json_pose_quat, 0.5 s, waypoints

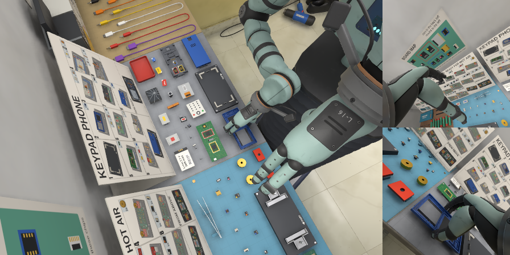R 315 -152 19, 0 0 -100, 94 -34 0, 51, tips 13 7 104, 18 71 105, 3 71 105. L 471 -28 463, 0 0 -100, -100 0 0, 81, tips 13 10 103, 18 -89 104, 3 -90 105. Base. Camera 614 -52 799, -23 -25 -94, -71 70 -1
{"right": {"position": [0.315, -0.152, 0.019], "rotation": [0.000, -0.818, -0.575, 0.000], "gripper": 0.051, "thumb": [0.013, 0.007, 0.104], "index": [0.018, 0.071, 0.105], "middle": [0.003, 0.071, 0.105]}, "left": {"position": [0.471, -0.028, 0.463], "rotation": [0.002, 0.707, -0.707, -0.001], "gripper": 0.081, "thumb": [0.013, 0.010, 0.103], "index": [0.018, -0.089, 0.104], "middle": [0.003, -0.090, 0.105]}, "base": [0.000, 0.000, 0.000]}

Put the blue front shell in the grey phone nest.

{"right": {"position": [0.313, -0.159, 0.036], "gripper": 0.036, "thumb": [0.014, 0.021, 0.104], "index": [0.018, 0.061, 0.105], "middle": [0.003, 0.066, 0.104]}}
